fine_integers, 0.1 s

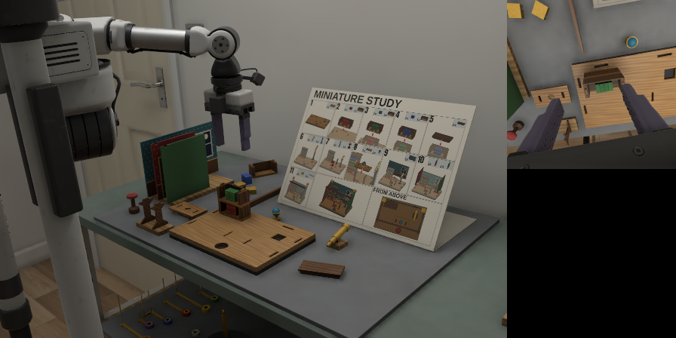R 624 53 193, 0 -1 -100, 7 -100 1, 70. Base. Camera -173 -848 543, 65 68 -33, 71 -70 -7
62440,5290,19295,31327,1097,48,6963,0,0,0

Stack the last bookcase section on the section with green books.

67722,8575,18553,31105,4287,25,9443,1,-4,0
